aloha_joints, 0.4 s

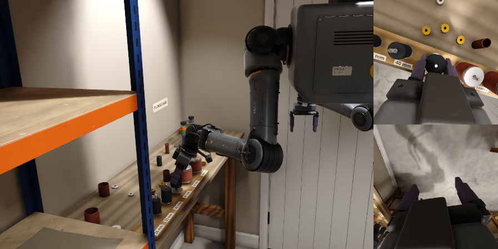R joints 30 -12 -31 74 21 -106 12, 535 8 181, 0 0 -100, 0 -100 0, 94. L joints -33 -3 39 119 10 -74 44, 165 563 86, 3 43 -90, 100 -7 -1, 46. Torso joints 614. Base. Camera -1079 329 668, 95 14 -27, 13 -99 -4
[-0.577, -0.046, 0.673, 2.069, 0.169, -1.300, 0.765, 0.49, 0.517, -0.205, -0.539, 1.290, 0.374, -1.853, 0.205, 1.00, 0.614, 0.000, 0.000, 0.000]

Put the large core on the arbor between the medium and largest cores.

[-0.575, -0.041, 0.653, 2.018, 0.181, -1.252, 0.771, 0.40, 0.517, -0.205, -0.539, 1.289, 0.374, -1.852, 0.205, 1.00, 0.614, 0.000, 0.000, 0.000]
